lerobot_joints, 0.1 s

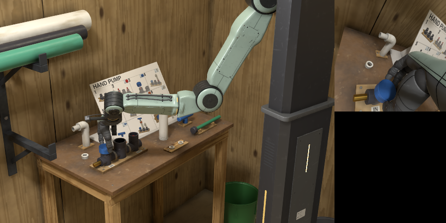R joints -62 22 74 -37 -90 81, 450 444 872, 0 0 -100, 94 -35 0, 45, tips 11 22 148, 32 88 150, 7 85 149, -14 51 68. Torso joints 756. Base. Camera -1163 1301 1801, 75 -53 -40, -58 -81 0
{"j1.pos": -62.2, "j2.pos": 21.8, "j3.pos": 73.6, "j4.pos": -36.8, "j5.pos": -89.7, "j6.pos": 81.1, "grip.pos": 39, "thumb_x.pos": 10.5, "thumb_y.pos": 21.8, "thumb_z.pos": 147.9, "index_x.pos": 31.7, "index_y.pos": 87.9, "index_z.pos": 150.3, "middle_x.pos": 6.8, "middle_y.pos": 84.6, "middle_z.pos": 149.1, "ring_x.pos": -13.6, "ring_y.pos": 51.3, "ring_z.pos": 67.6, "t1.pos": 755.7, "forward.pos": 0.0, "left.pos": 0.0, "turn_left.pos": 0.0}

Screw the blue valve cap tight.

{"j1.pos": -62.2, "j2.pos": 21.9, "j3.pos": 76.2, "j4.pos": -36.7, "j5.pos": -92.0, "j6.pos": 79.4, "grip.pos": 48, "thumb_x.pos": 16.5, "thumb_y.pos": 17.2, "thumb_z.pos": 148.4, "index_x.pos": 31.7, "index_y.pos": 92.0, "index_z.pos": 149.8, "middle_x.pos": 7.9, "middle_y.pos": 91.9, "middle_z.pos": 149.6, "ring_x.pos": -13.6, "ring_y.pos": 49.8, "ring_z.pos": 73.1, "t1.pos": 755.8, "forward.pos": 0.0, "left.pos": 0.0, "turn_left.pos": 0.0}
